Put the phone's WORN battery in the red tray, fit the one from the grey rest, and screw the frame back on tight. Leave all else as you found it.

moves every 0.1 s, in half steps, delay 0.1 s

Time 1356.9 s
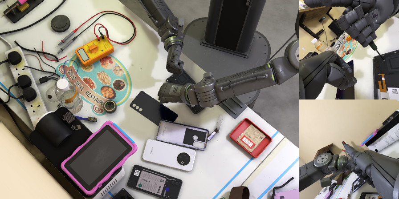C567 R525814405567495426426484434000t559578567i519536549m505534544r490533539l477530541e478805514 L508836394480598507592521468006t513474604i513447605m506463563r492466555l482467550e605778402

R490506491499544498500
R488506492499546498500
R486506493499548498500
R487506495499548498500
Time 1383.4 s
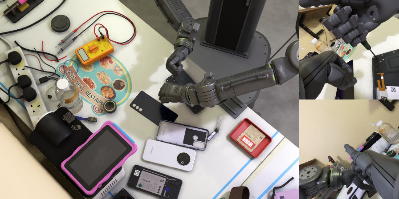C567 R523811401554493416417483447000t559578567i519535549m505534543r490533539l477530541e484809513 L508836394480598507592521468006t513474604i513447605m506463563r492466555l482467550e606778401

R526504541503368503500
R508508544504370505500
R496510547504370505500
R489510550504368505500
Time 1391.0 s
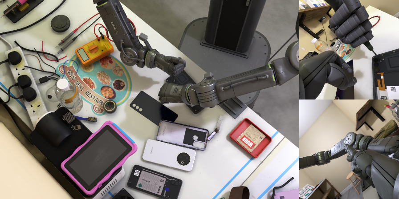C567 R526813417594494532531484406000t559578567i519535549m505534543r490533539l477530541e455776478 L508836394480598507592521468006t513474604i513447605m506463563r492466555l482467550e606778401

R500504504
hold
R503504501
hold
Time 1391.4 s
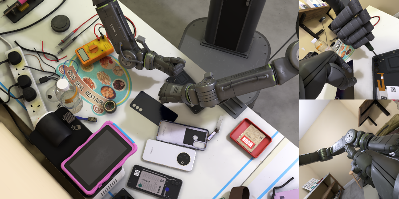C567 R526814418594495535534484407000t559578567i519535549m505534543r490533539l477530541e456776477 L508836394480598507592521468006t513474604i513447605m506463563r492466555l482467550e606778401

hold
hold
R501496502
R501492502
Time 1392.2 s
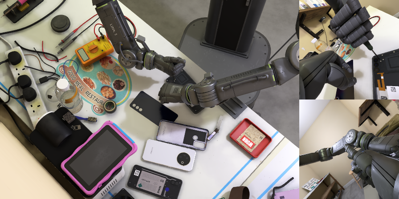C567 R526813418594495535534484407000t559578567i519535549m505534543r490533539l477530541e455775477 L508836394480598507592521468006t513474604i513447605m506463563r492466555l482467550e606778401

R504500500
R503502501
R503504501
hold
R503504501
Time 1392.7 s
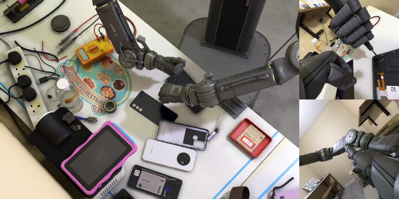C567 R526813418594495535534484407000t559578567i519535549m505534543r490533539l477530541e456776477 L508836394480598507592521468006t513474604i513447605m506463563r492466555l482467550e606778401

hold
R503502501
hold
hold
hold
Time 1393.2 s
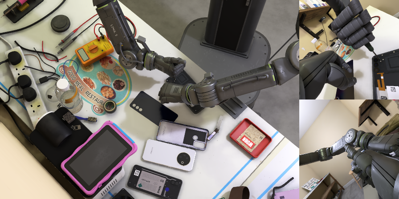C567 R526814418594495535534484407000t559578567i519536549m505534544r490533539l477530541e456776477 L508836394480598507592521468006t513474604i513447605m506463563r492466555l482467550e606778401

R500502500
R500504500
R500506500
R501506497499508498500
R502506495499518498500
R503506492499530498500
R506506489499538498500
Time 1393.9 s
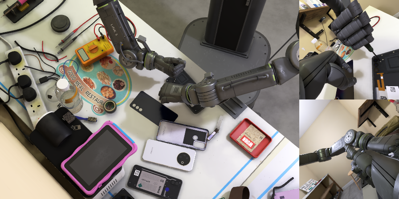C567 R526814417596496529528483405000t559578567i519536549m505534544r490533539l477530541e455777479 L508836394480598507592521468006t513474604i513447605m506463563r492466555l482467550e606778401

R505506487501544497500
R505504485501546497500
R503504486501548497500
R503504486501548497500
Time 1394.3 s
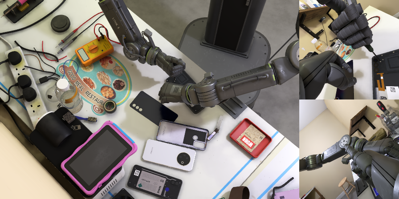C567 R527814414600496504503483402000t559578567i519536549m505534544r490533539l477530541e455780488 L508836394480598507592521468006t513474604i513447605m506463563r492466555l482467550e606778401

R502506484501548497500
R500506485499546498500
R500504485499546498500e526544547
R498504486499548498500
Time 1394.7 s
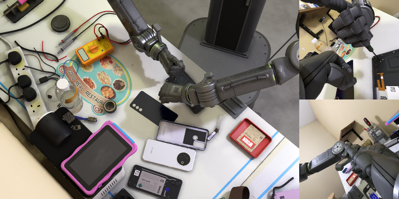C567 R528814410597496477476483404000t559578567i519536549m505534544r490533539l477530541e457786497 L508836394480598507592521468006t513474604i513447605m506463563r492466555l482467550e606778401

R496504486501548497500
R496504486501548497500
R495504489499548498500
R495504487499548498500
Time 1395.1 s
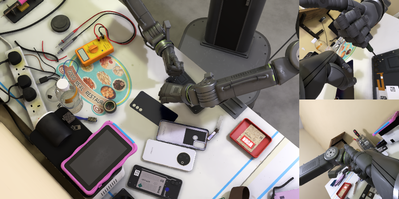C567 R527814406587496451451483414000t559578567i519536549m505534544r490533539l477530541e465796506 L508836394480598507592521468006t513474604i513447605m506463563r492466555l482467550e606778401

R493504488499550498500e578564545
R493504488499550498500e583560539
R491504489499550498500e587554531
R489504489501550497500e589548526
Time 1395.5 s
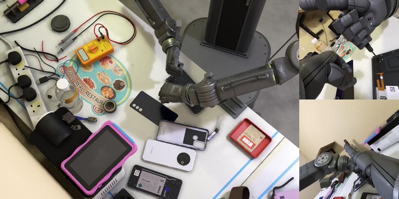C567 R525814403570496429429483432000t559578567i519536549m505534544r490533539l477530541e479806514 L508836394480598507592521468006t513474604i513447605m506463563r492466555l482467550e606778401

R487504490501550497500
R488504492499550498500
R488504492499552498500
R486504493499552498500
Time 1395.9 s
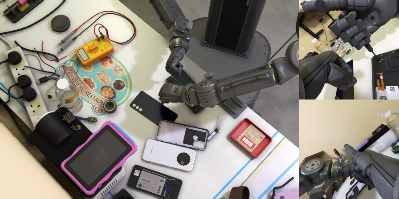C567 R522814401547496412413483455000t559578567i519536549m505534544r490533539l477530541e493813516 L508836394480598507592521468006t513474604i513447605m506463563r492466555l482467550e606778401

R487504495499550498500
R485504495499550498500
R486504497499550498500e572518474
R484504498499550498500e555514462
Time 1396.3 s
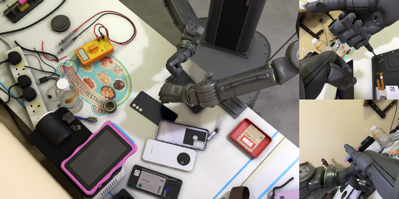C567 R518814399519496402403483482000t559578567i519536549m505534544r490533539l477530541e507817514 L508836394480598507592521468006t513474604i513447605m506463563r492466555l482467550e606778401

R485504500499550498500e551512457
R485504500499550498500e558510456
R486504502499550498500e573506461
R484504503497548499500e577502461
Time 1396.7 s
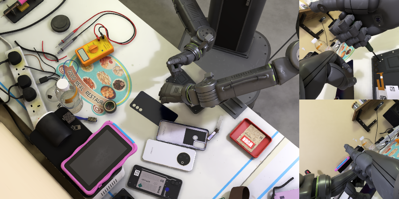C567 R514814398490496401402483511000t559578567i519536549m505534544r490533539l477530541e517819507 L508836394480598507592521468006t513474604i513447605m506463563r492466555l482467550e606778401

R486504504497544499500e566500461
R489502505497536499500e540500461
R493500503499524498500e518500471
R496496502
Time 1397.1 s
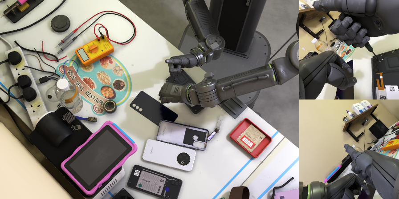C567 R511814399467496406407483534000t559578567i519536549m505534544r490533539l477530541e525819501 L508836394480598507592521468006t513474604i513447605m506463563r492466555l482467550e606778401

R498490501
R501488502
R501488502
hold
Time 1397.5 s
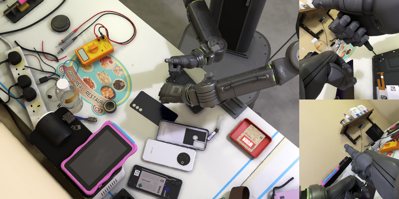C567 R511813399464496407408484537000t559578567i519536549m505534543r490533539l477530541e525819500 L508836394480598507592521468006t513474604i513447605m506463563r492466555l482467550e606778401

hold
hold
R513498501498458501500
R529496501498416501500
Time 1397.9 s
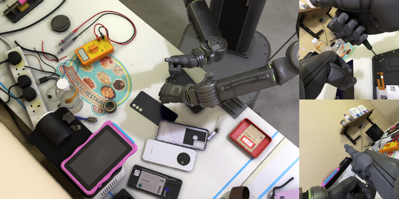C567 R511813398464496407408484536000t559578567i519536549m505534543r490533539l477530541e524819502 L508836394480598507592521468006t513474604i513447605m506463563r492466555l482467550e606778401

R541496509498384501500
R545498518500372500500e303456568
R543498525500368500500e286430538
R541498531501368502500e284404497
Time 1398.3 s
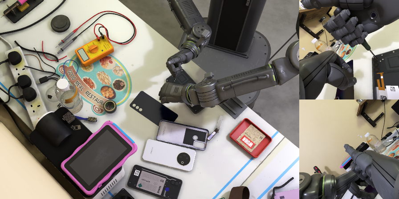C567 R520812399528494404405483473000t559578567i519536549m505534543r490533539l477530541e494813514 L508836394480598507592521468006t513474604i513447605m506463563r492466555l482467550e606778401

R533500536501368502500e289376452
R524504542502370504500e306350404
R510508546503370503500
R499508548504370505500
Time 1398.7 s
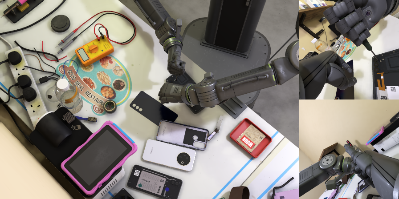C567 R528811406587492451450481415000t559578567i519536549m505534543r490533539l477530541e461792501 L508836394480598507592521468006t513474604i513447605m506463563r492466555l482467550e606778401

R489508550504368505500
R483510548505372507500
R487510536506406508500
hold
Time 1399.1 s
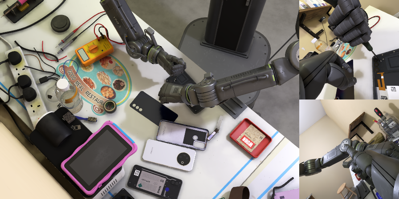C567 R527812416598493521520482404000t559578567i519536549m505534543r490533539l477530541e455776480 L508836394480598507592521468006t513474604i513447605m506463563r492466555l482467550e606778401

R498504510502480504500
hold
R502504504
R503504501
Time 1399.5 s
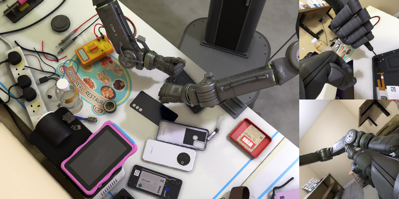C567 R526813418594495535534484407000t559578567i519536549m505534543r490533539l477530541e456776477 L508836394480598507592521468006t513474604i513447605m506463563r492466555l482467550e606778401

hold
hold
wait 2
R500502500
hold
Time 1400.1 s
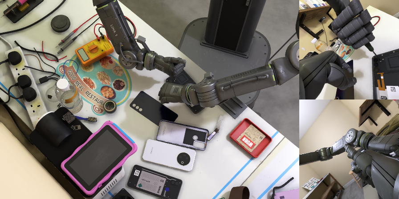C567 R526814418594496535534483407000t559578567i519536549m505534544r490533539l477530541e456776477 L508836394480598507592521468006t513474604i513447605m506463563r492466555l482467550e606778401

R500504500
R500506500500502500500
R501506497500510500500
R504506494500520500500
R504506490501532497500
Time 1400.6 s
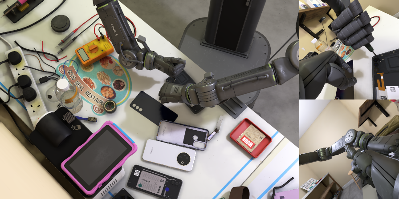C567 R526814417595497530530483406000t559578567i519536549m505534544r490533539l477530541e455776478 L508836394480598507592521468006t513474604i513447605m506463563r492466555l482467550e606778401

R505504487501540497500
R505506485501546497500
R505506485501548497500
R503506486501550497500
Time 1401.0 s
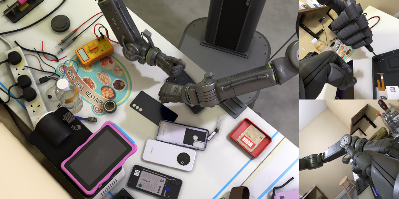C567 R527814414600496506505483402000t559578567i519536549m505534544r490533539l477530541e454779486 L508836394480598507592521468006t513474604i513447605m506463563r492466555l482467550e606778401

R502506484501550497500
R500506485499550498500
R500504485499550498500
R498504486499550498500
